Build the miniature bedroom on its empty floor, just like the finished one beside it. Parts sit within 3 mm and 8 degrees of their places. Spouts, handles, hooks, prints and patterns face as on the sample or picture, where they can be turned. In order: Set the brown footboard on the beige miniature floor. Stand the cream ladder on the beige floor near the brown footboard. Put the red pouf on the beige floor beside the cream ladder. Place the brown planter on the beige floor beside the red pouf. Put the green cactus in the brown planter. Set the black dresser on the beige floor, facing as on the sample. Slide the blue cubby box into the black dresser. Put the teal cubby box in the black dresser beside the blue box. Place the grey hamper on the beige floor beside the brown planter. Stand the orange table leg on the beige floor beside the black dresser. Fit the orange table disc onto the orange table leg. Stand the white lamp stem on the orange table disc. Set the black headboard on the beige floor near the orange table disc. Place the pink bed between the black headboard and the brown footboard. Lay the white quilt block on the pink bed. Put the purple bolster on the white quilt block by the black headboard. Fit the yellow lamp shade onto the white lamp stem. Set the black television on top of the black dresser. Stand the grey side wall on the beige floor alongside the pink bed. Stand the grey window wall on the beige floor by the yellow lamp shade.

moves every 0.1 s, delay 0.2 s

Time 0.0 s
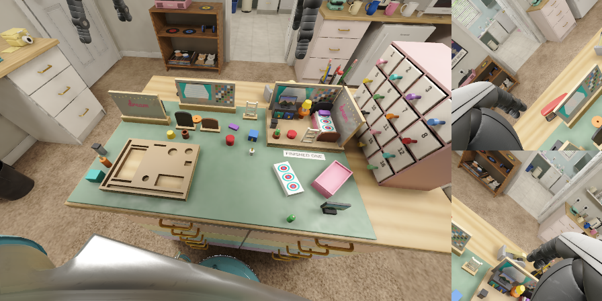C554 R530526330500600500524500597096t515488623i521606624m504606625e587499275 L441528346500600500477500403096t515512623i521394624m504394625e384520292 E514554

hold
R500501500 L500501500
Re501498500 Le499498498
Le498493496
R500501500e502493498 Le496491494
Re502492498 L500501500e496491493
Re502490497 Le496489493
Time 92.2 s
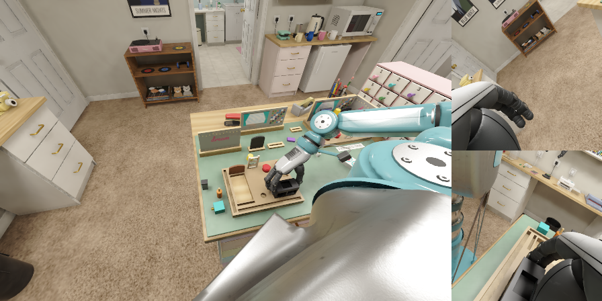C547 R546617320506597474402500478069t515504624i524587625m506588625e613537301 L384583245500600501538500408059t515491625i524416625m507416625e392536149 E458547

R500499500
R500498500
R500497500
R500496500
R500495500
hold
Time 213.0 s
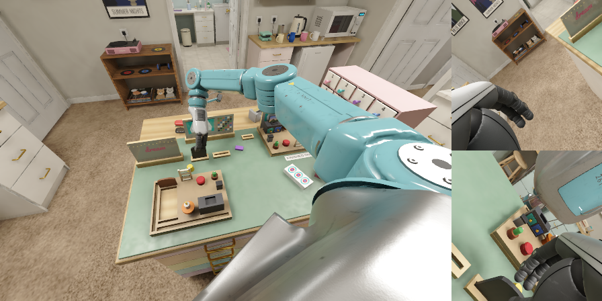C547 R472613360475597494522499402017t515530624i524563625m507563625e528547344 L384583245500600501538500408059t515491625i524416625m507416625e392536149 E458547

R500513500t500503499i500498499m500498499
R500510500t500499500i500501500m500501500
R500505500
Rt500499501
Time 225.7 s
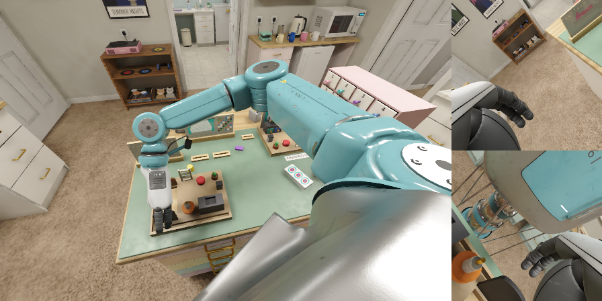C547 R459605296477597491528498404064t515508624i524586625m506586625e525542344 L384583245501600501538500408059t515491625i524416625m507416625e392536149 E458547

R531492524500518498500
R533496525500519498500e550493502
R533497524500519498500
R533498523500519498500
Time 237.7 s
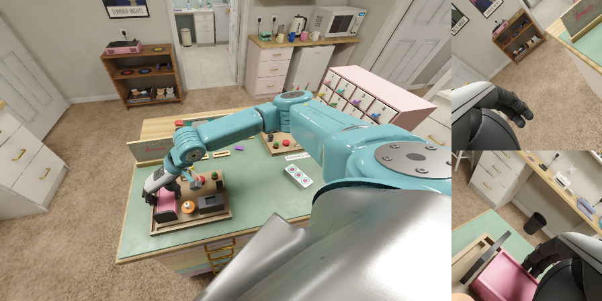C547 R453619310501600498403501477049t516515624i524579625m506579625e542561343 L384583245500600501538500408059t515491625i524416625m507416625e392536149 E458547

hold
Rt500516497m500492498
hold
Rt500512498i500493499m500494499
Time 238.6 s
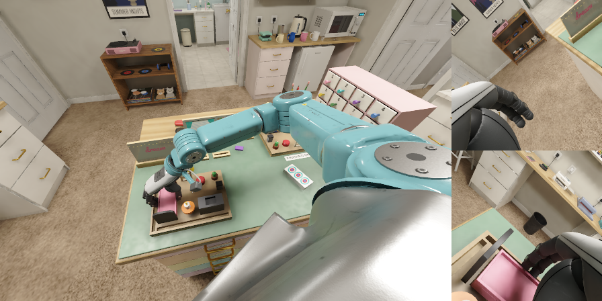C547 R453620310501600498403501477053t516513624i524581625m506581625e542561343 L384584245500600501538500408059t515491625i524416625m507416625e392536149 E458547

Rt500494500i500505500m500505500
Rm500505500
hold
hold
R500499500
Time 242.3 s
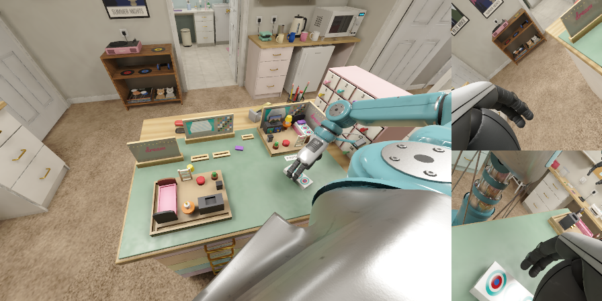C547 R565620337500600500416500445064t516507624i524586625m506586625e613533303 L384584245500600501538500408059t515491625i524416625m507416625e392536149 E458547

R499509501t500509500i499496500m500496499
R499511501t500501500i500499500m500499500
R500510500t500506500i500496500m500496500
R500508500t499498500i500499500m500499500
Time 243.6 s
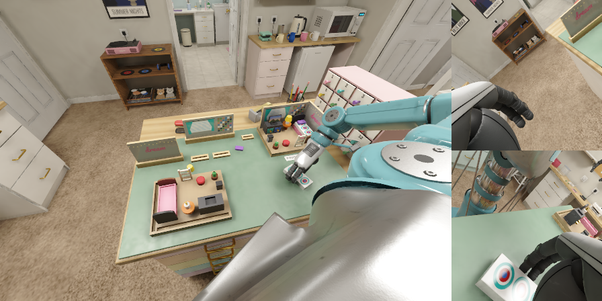C547 R565625338500600500416500445046t515516624i524577626m506577625e611535306 L384584245500600501538500408059t515491625i524416625m507416625e392536149 E458547

Rt500499500i500495500m500495500
Rt500503500i500499500m500499500
Rt501509499i500498499m500498499
Rt501515498i499496499m500497499
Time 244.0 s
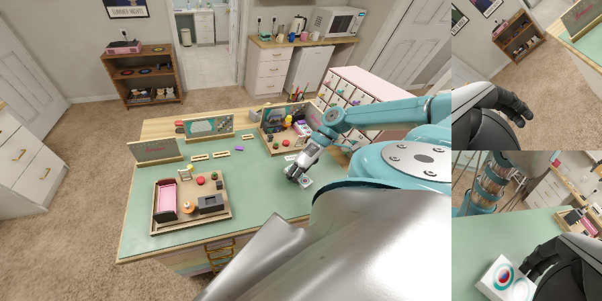C547 R565625338500600500416500445043t515516625i524574626m506575625e611535306 L384584245500600501538500408059t515491625i524416625m507416625e392536149 E458547

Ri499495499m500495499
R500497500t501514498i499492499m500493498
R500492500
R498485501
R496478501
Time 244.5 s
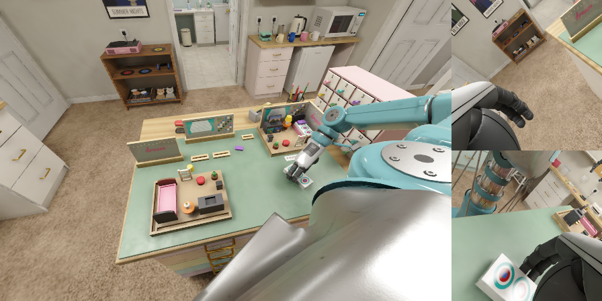C547 R565624338500600500416500445041t515518624i524574625m507575625e612534305 L384584245500600501538500408059t515491625i524416625m507416625e392536149 E458547

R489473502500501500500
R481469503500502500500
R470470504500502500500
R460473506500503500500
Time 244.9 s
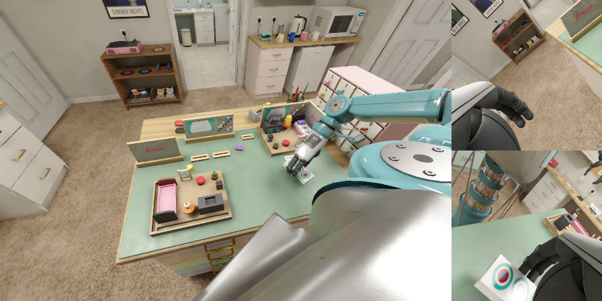C547 R561613338500600501416500446041t515518625i524574625m507574625e613532302 L384584245500600501538500408059t515491625i524416625m507416625e392536149 E458547

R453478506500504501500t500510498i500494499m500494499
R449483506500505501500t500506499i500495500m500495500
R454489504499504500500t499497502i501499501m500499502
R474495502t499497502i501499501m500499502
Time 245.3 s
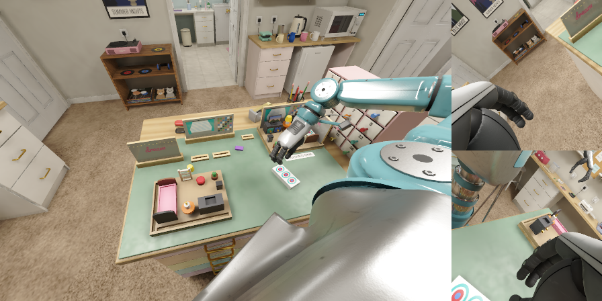C547 R539602341500600501412501452016t516534622i523564624m506565624e609533309 L384584245500600500538500408059t515491625i524416625m507416625e392536149 E458547

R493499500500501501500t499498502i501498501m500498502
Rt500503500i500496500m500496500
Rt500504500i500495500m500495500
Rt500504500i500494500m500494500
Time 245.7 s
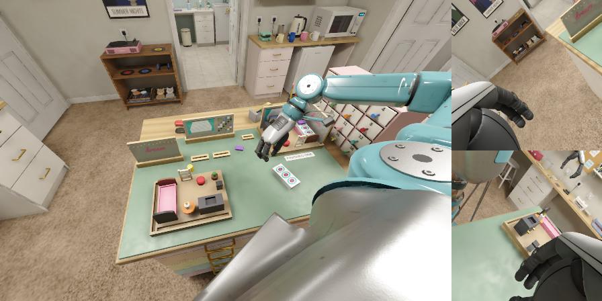C547 R535602341500600500412500453017t515531624i524563626m506564626e607534313 L384584245500600501538500408059t515491625i524416625m507416625e391536149 E458547

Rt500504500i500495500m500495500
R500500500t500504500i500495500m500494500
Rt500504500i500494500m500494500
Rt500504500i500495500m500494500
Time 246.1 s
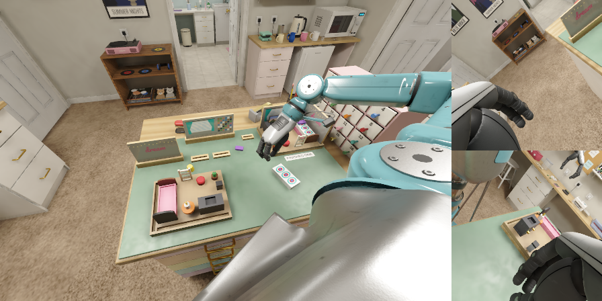C547 R535602341500600500412500453005t515536624i524556626m506556626e607534312 L384584245500600501538500408059t515491625i524416625m507416625e392536149 E458547

Rt499500500i500498500m500500499
R506498499t500493500i500511500m500510499
R515496498500499500500t500486500i500516500m500516500
R525497496500497500500t500482500i501522500m500517500
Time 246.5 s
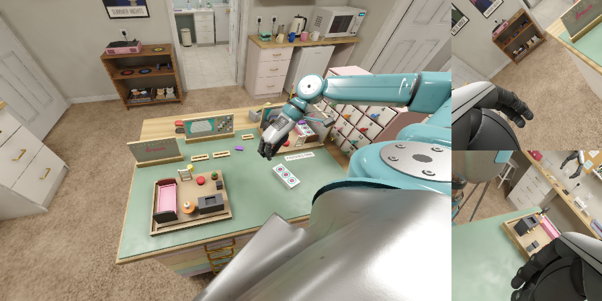C547 R536601341500600500412500453003t515537624i524554626m506556625e608534312 L384584245500600501538500408059t515491625i524416625m507416625e392536149 E458547

R533501494500496500500t500481500i499517500m500518501
R533513495500497500500t500484500i499515500m500515500
R529527496500497499500t500490500
R520534497
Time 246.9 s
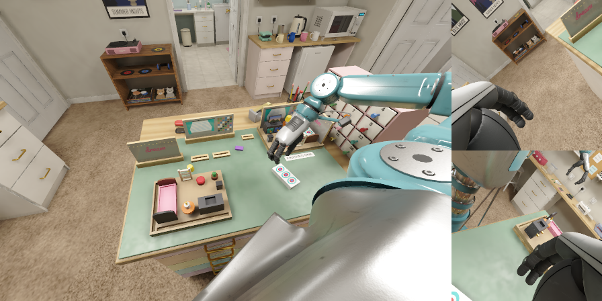C547 R549604339499600500414500449050t515514624i524579626m507579625e611531305 L384584245500600501538500408059t515491625i524416625m507416625e392536149 E458547

R511534498m500502500
R504528500500500500500
R501521500
R500513500
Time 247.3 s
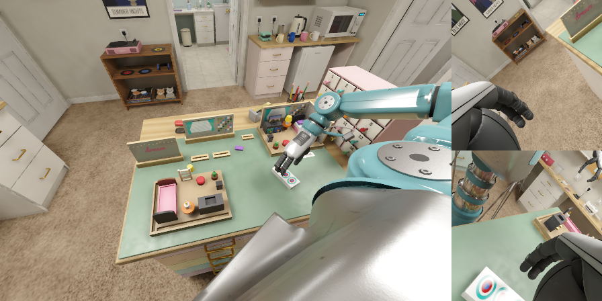C547 R554617338500600500415500447056t515511624i523582626m507582625e610533307 L384584245500600501538500408059t515491625i524416625m507416625e392536149 E458547

hold
hold
hold
R500504499
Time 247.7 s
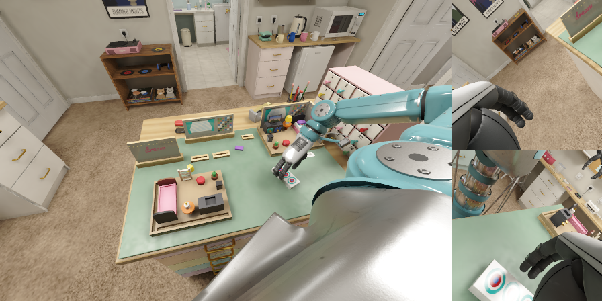C547 R554620338500600500415500448056t515511624i523582626m507582625e610533308 L384584245500600501538500408059t515491625i524416625m507416625e392536149 E458547

R500509499
R500510499
R500510500
R500508500
R500506500
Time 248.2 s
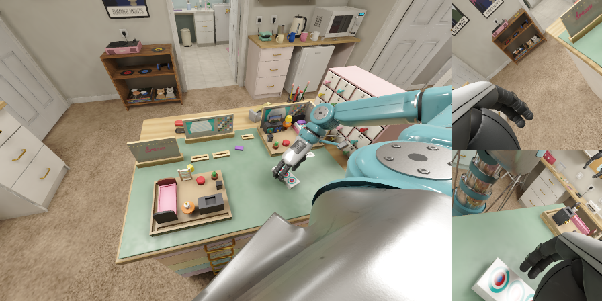C547 R554623338500600500415500448056t515511624i523582626m507582625e609534310 L384584245500600501538500408059t515491625i524416625m507416625e392536149 E458547

hold
R500501500
hold
hold
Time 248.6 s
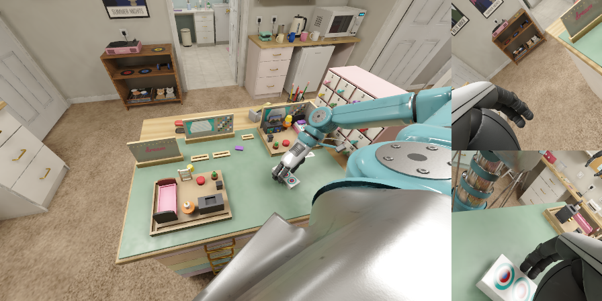C547 R554625338500600500415500448056t515511624i523582626m507582625e608535310 L384584245500600501538500408059t515491625i524416625m507416625e392536149 E458547

Rt500506500i500496500m500495500
hold
Ri500495500m500495500
Rt500504500i500495500m500495500
Rt500504500i500494500m500495500
Rt500504500i500494500m500495500
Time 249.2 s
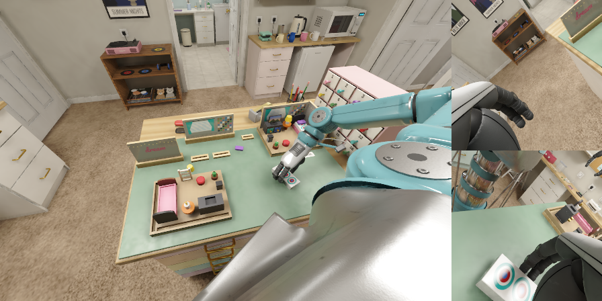C547 R554625338500600500415500448046t515516624i523578626m506577625e608535310 L384584245500600501538500408059t515491625i524416625m507416625e392536149 E458547

Rt500501500i500498500m500499500
Rt500507499i500497499m500498499
Rt501513498i500495499m500496499
Rt501515497m500494498
R500497500t501515497i499492498m500493498
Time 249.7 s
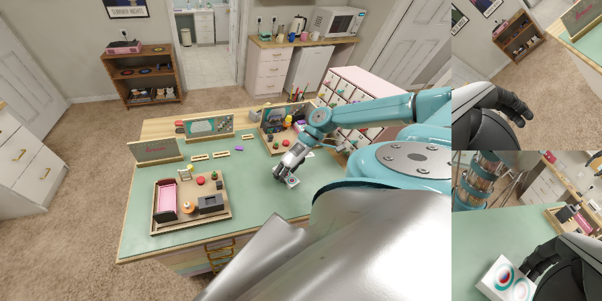C547 R554625338500600500415500448042t515517624i524574626m507575625e608535310 L384584245500600501538500408059t515491625i524416625m507416625e392536149 E458547

R500492500t501514498m499492498
R498484500
R496477501i499492499
R489472502500501500500
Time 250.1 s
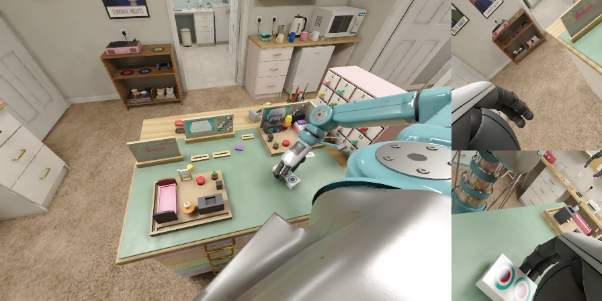C547 R553621338500600500415500448041t515518624i523574625m506574625e609534309 L384584245500600501538500408059t515491625i524416625m507416625e392536149 E458547

R480468503
R470469504500502500500
R460472506500504500500
R453478506499504500500
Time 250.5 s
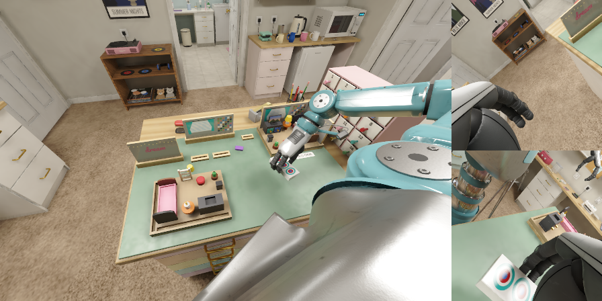C547 R546609339500600501414501449041t515518624i523574625m506574625e609532308 L384584245500600501538500408059t515491625i524416625m507416625e392536149 E458547

R449483505499504500500
R447488504500505501500
R446491501500505501500
R447494498500505500500
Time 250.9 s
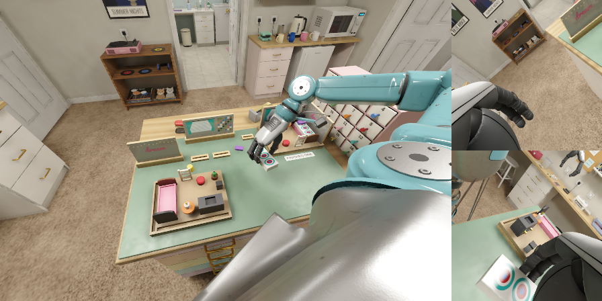C547 R524601341500600500411500455041t515518624i523574625m506574625e602536319 L384584245500600500538500408059t515491625i524416625m507416625e392536149 E458547

R447496495500505500500
R447497491500505501500
R447499486500505501500e466511525
R449499482501505501500e464508523
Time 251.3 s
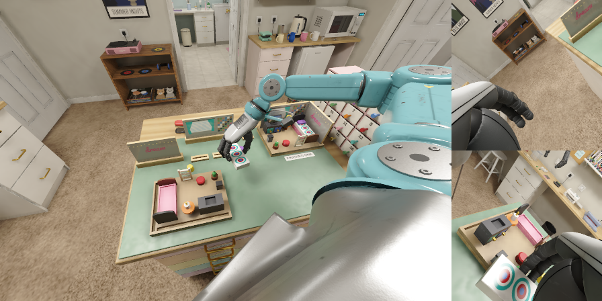C547 R499599338501600500408500462041t515518624i523574625m506574625e590542331 L384584245500600500538500408059t515491625i524416625m507416625e392536149 E458547

R450499479501505500500e463508521
R452500476500505500500e460508519
R453500473499505501500e458506517
R455502471500505501500
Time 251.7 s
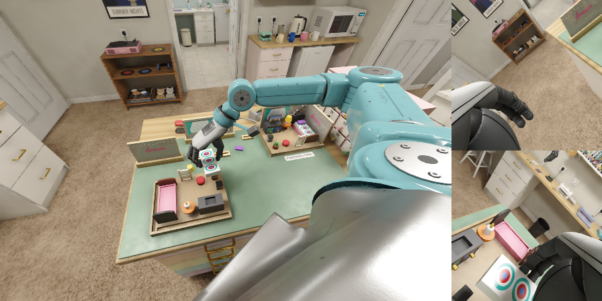C547 R480600330501600500405501468041t515518624i523574625m506574625e573546340 L384584245500600501538500408059t515491625i524416625m507416625e392536149 E458547

R456504469500505501500
R460508469500505501500
R465514472500504500500
R474519479500503500500
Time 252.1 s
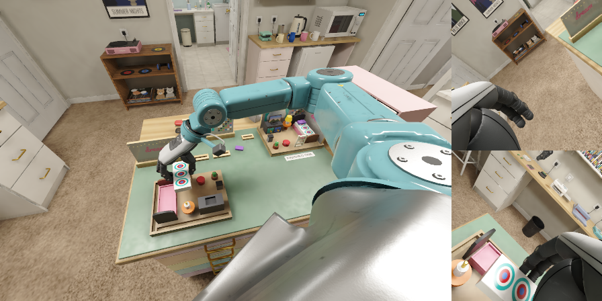C547 R459602315500600500403500475041t515518624i523574625m506574625e553549345 L384583245500600500538500408059t515491625i524416625m507416625e392536149 E458547

R483523486
R491522492500501501500
R497518497
R500511499
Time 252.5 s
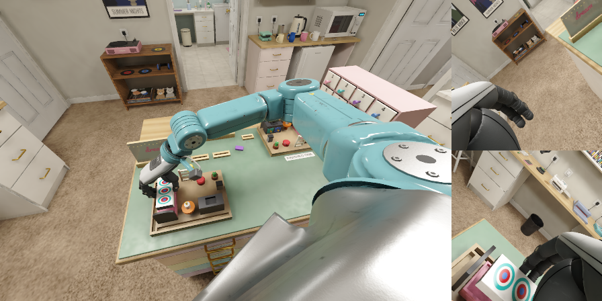C547 R453611310500600500403500478041t515518624i523574625m506574625e542555344 L384583245500600500538500408059t515491625i524416625m507416625e392536149 E458547

R500504500
R500501500
hold
hold
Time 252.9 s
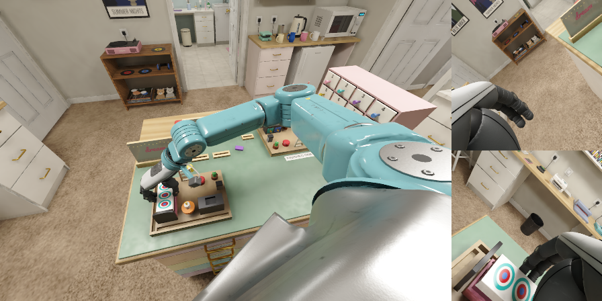C547 R453613310500600500403500478041t515518624i523574625m506574625e542557344 L384584245500600501538500408059t515491625i524416625m507416625e392536149 E458547

R499501500
R499503500
R499504500
R500504500
R500503500
R500503500
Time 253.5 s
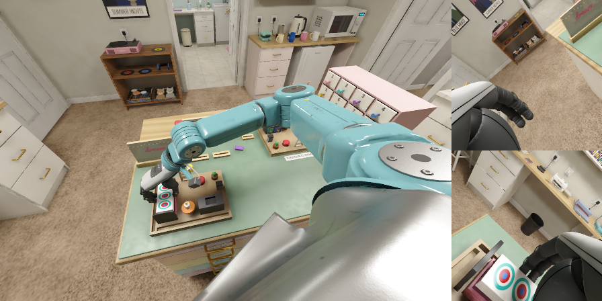C547 R452614310500600500403500478041t515518624i523574625m506574625e542558344 L384584245500600501538500408059t515491625i524416625m507416625e392536149 E458547

R500502500
R500502500
R500502500
R500503500
